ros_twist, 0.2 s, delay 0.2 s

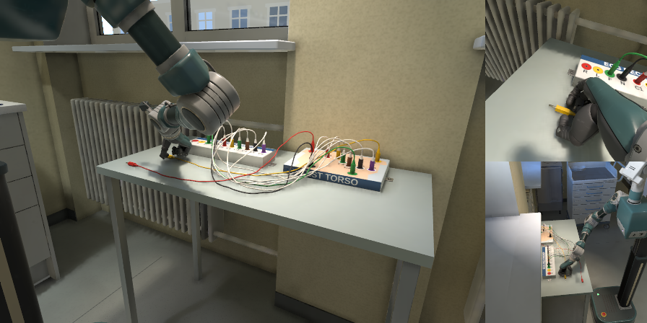R 476 49 6, 2 43 -90, 100 -3 0, 10, tips 18 29 107, 18 65 108, 6 43 74, -10 40 66, -22 39 59. Base. Camera -282 -678 338, 82 47 -32, 50 -87 1

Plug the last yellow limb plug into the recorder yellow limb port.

twist: {linear: {x: -0.002, y: -0.001, z: -0.010}, angular: {x: 0.00, y: 0.00, z: 0.00}}
gripper: {position: 0.010}
thumb: {thumb_x: 0.000, thumb_y: 0.000, thumb_z: 0.000}
index: {index_x: 0.000, index_y: 0.000, index_z: 0.000}
middle: {middle_x: 0.000, middle_y: 0.000, middle_z: 0.000}
ring: {ring_x: 0.000, ring_y: 0.000, ring_z: 0.000}
little: {little_x: 0.000, little_y: 0.000, little_z: 0.000}
cmd_vel: {linear: {x: 0.000, y: 0.000}, angular: {z: 0.00}}
